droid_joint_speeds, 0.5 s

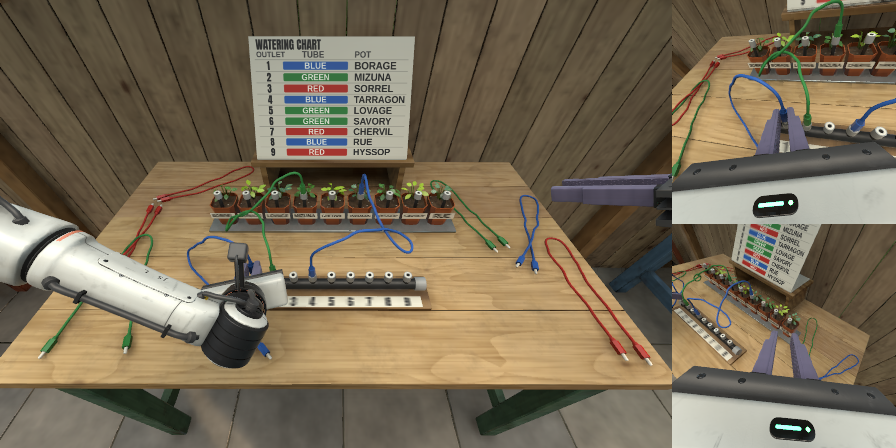R joints 42 98 -46 110 123 -33 -35, 514 -379 286, 70 45 -56, 54 -84 0, 24. L joints 87 28 -127 123 19 -92 130, 495 177 92, 78 22 -59, 26 -96 -1, 13. Torso joints 404. Base. Head 0 45. Camera 151 0 575, 70 0 -71, 0 -100 0

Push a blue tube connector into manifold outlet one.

[0.00, 0.00, 0.00, 0.00, 0.00, 0.00, 0.00, 0.81, 0.00, 0.00, 0.00, 0.00, 0.00, 0.00, 0.00, 1.00, 0.000, 0.000, 0.000, 0.000, 0.00, 0.00]
